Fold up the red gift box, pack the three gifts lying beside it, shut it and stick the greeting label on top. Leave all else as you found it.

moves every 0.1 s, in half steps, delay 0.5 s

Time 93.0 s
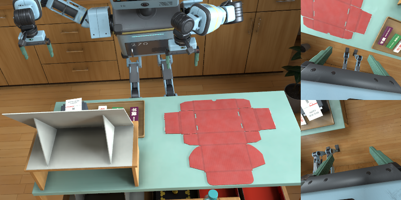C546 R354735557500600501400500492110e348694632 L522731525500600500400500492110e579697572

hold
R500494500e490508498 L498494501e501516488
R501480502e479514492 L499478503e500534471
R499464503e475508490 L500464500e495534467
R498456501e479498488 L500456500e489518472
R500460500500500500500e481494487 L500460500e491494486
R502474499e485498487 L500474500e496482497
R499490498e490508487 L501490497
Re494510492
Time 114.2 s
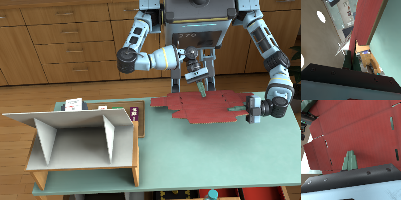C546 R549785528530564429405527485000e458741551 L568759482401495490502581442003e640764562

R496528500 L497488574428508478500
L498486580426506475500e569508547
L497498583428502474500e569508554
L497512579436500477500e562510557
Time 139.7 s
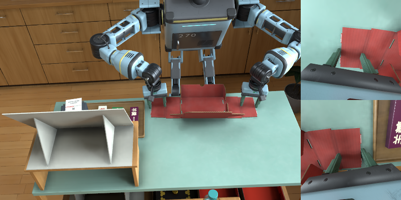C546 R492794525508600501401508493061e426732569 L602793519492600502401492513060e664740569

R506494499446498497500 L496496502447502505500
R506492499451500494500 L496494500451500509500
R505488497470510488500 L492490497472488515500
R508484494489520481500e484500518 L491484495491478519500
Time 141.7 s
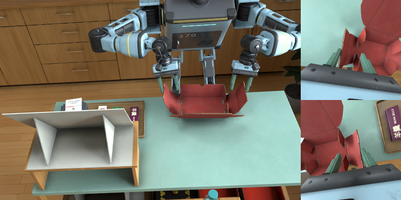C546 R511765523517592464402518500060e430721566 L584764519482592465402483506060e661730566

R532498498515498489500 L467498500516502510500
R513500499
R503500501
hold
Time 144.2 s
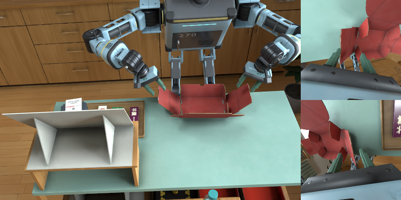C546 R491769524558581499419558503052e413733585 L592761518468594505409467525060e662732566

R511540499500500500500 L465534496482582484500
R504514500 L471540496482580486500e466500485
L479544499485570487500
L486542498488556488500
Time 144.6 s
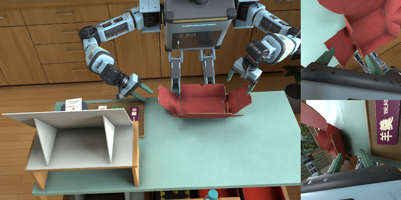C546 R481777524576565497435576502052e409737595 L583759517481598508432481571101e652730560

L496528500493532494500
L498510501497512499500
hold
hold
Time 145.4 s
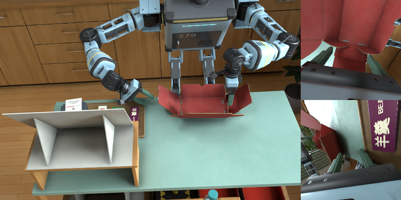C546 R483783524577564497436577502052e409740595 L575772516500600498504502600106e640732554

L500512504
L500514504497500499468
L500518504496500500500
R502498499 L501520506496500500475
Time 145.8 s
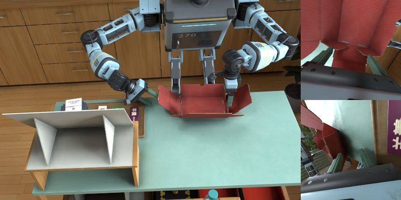C546 R492782523577564497436577502052e411741590 L575775517499600497503503600106e641733554

R511492499e503492492 L500524509500500500500
R525484497 L501524506502500499476
R549472497 L501524506
R569466496
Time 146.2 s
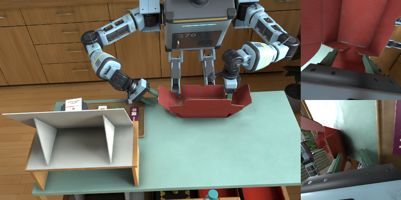C546 R492782523577564497436577502052e411742590 L574776517500600494503506600071e642734555

R581472498 L501514502
R582486497
R586496495e535498453
R582500497500500504500
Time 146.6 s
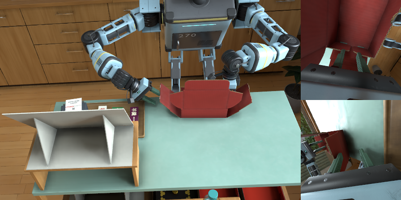C546 R496780523577564497436577502052e412740589 L574778518500600494503506600031e642735555

R559508499501500535500
R533516500502500565500
R519520498502500581500e586426420
R510524498502502581500e601428424
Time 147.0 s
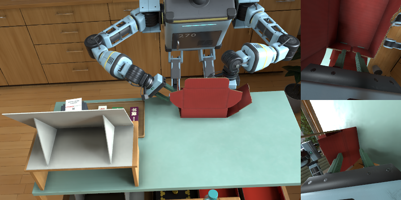C546 R513775522577564497436577502052e417741580 L574778518500600494503506600031e642735555

R503528496502502570500
R497536499500502557494
R493542499502500541500
R488542499502500528485
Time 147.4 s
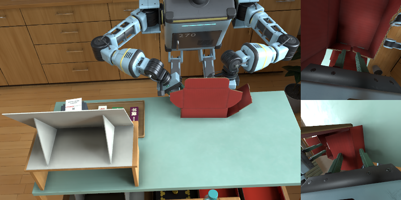C546 R524777522553585499415553502052e428734567 L574778518500600494503506600031e642735555

R488544499
R490540498500500504493
R486524498
R482510500501500502470
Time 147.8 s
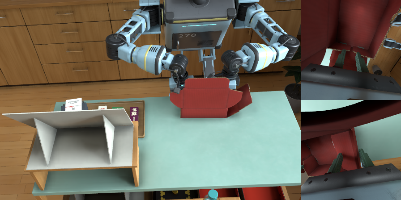C546 R524783522509600499400509503046e448723554 L574778518499600494503506600031e642736555

hold
R493500499500500500500
hold
hold
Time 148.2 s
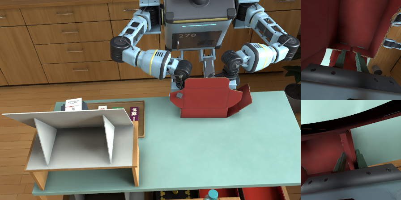C546 R522791522501600500400501503030e452725552 L574778518500600494503506600031e642736555

hold
hold
hold
R500500500
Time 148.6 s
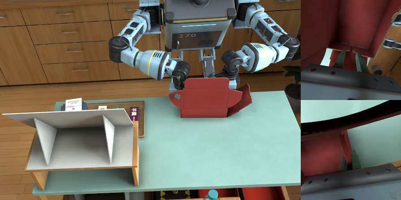C546 R520791522500600500400500504009e451726553 L574778518500600494503506600031e642736555

R500506500
R500514500
R499518498e502502499
R499522498
R499528498
R499530498
R500530500
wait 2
R500528500503498501504
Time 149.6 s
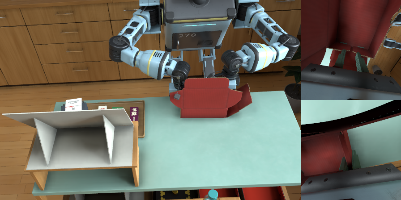C546 R520792522500600500400500504009e451725553 L574778519500600494503506600031e642736555

R500532500
R500532500
R500524500502500499500
hold
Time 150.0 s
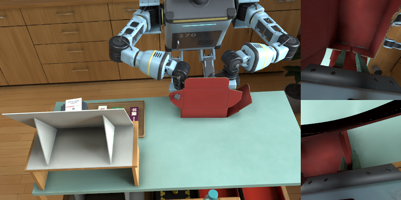C546 R520792522500600499400500504009e451726553 L574778519500600494503506600031e642736555

hold
hold
R500512500502500499510
R500502500502500499508
R504492500
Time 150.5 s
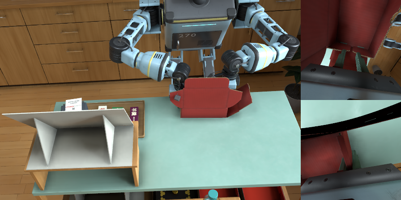C546 R520794522500600499400500503009e451727553 L574778519500600494503506600031e642736555

R503482501 L503514501
R500478500
R499482498
R499490498
hold
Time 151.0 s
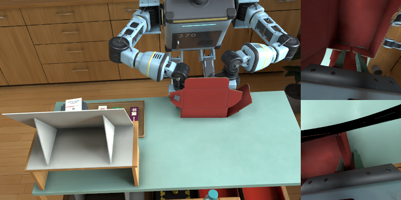C546 R520794522501600500400501503017e451727553 L574778519500600494503506600031e642736555

hold
R499502494486500502500
R499502489472500502500
R499500487466500503500e486486507
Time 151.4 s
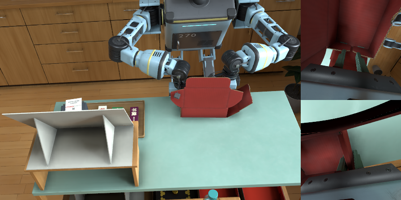C546 R520790522501600500400501503018e450725553 L574778519500600494503506600031e642736555

R498498486463500502500e490484507 Le500500500
R499498487463500502500
R500496487462500500500
R499500489463500502500
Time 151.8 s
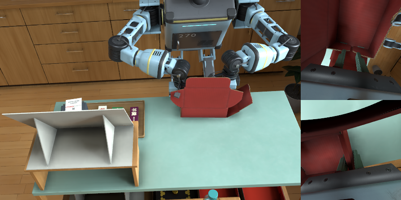C546 R520790521500600493400500503018e449724553 L574778519500600494503506600031e642736555

R499496487463500502491
R501494488465500501500
R499494489468500502500e505502497
R499498494480500500500
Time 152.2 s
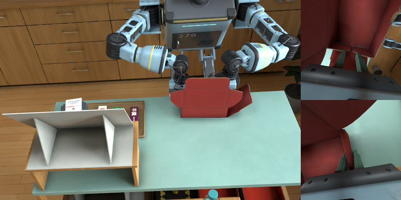C546 R520789519499594467400500503018e447722555 L574778518500600494503506600031e642735555

R500504496
R499512498
R499516498
R499520498
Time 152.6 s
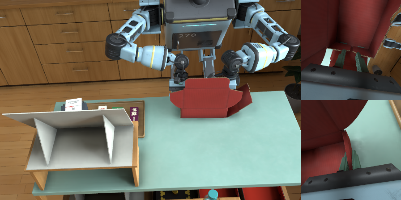C546 R520788517498582443400500503010e447723554 L574778519500600494503506600031e643735555

R499522498501502502500
R499522498
hold
hold
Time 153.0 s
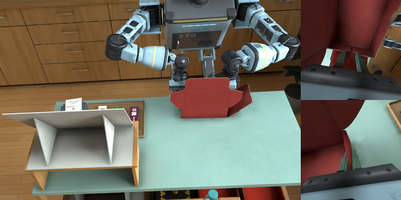C546 R520789517499579438400501502010e447724554 L574778519500600494503506600031e642735555

hold
R499524498
R499530498
R499530498
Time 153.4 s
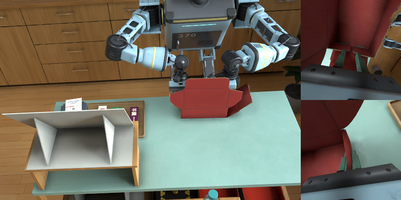C546 R520790517499579438400501503010e447725554 L574778519500600494503506600031e642735555

R499530498499502503495
R501530497496502502495
R501530497496502502495
hold
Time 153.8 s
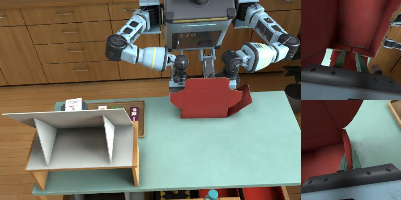C546 R520790517499579439400501503010e447725554 L574778519500600494503506600031e642735555

hold
R501516497496502502510
R499504498496502502508
R501496497e505492497
R501492497
R501494497
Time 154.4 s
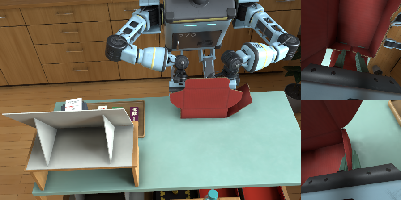C546 R520791517499580439400501503009e447725554 L574778519500600494503506600031e642735555

hold
R499506498
R499514498
R499514498
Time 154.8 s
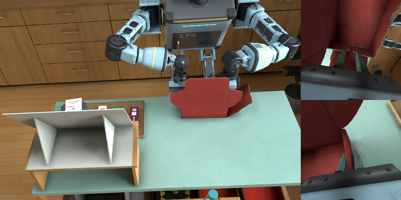C546 R520790517499579439400501503017e447724554 L574778519500600494503506600031e643735555

hold
R497510499501500502496
R497510499
hold
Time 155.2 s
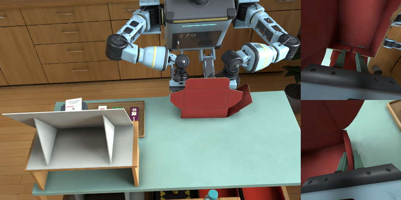C546 R520789517498579438400500503017e448724554 L574778519500600494503506600031e643735555

hold
R497510499500500500495
R497512499
hold
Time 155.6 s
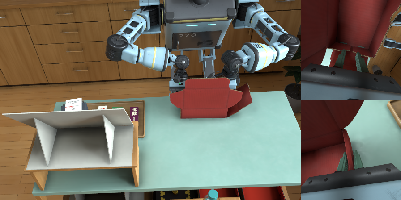C546 R520790517499579439400500503015e448725554 L574778519500600494503506600031e643735555

hold
R499512498499500503496
hold
R499514498
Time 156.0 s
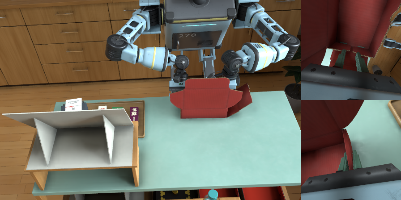C546 R520790517499579439400501503012e447725554 L574778519500600494503506600031e643735555

hold
R499516498
hold
hold
